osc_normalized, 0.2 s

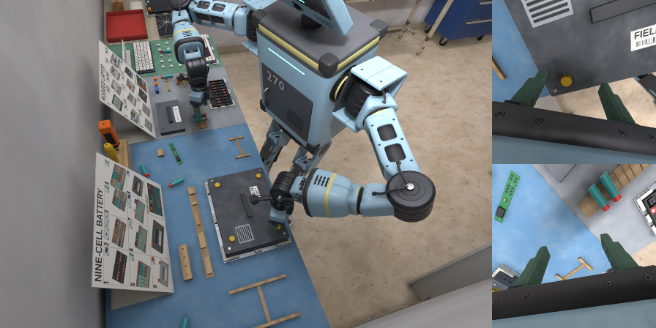R 292 -267 151, -1 0 -100, -77 -64 1, 79. L 351 288 100, 0 -1 -100, -77 -64 0, 80. Base. Camera 720 533 988, -39 -44 -81, -79 61 5

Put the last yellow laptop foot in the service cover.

[0.010, -0.137, 0.013, 0.000, 0.000, 0.000, -0.45, 0.000, 0.000, 0.000, 0.000, 0.000, 0.000, -0.46, 0.000, 0.000, 0.000]
